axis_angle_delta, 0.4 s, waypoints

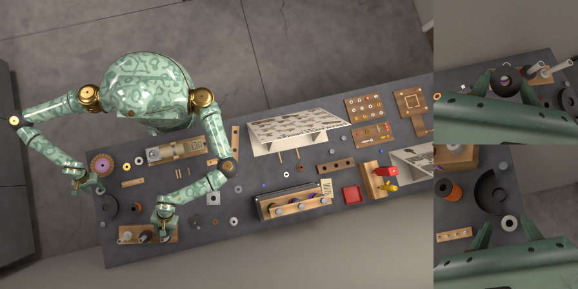R 500 -299 74, 52 14 -84, 26 -97 0, 61. L 670 79 195, 67 -16 -72, -23 -97 0, 57. Base. Camera 412 307 1405, -12 0 -99, -3 100 1

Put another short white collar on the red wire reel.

right position: 0.1 0.0 0.0
left position: 3.7 -1.0 -0.9; rotation: -0.21 -0.98 0.00 5.8; gripper: 4.7
base: 0.0 0.0 0.0
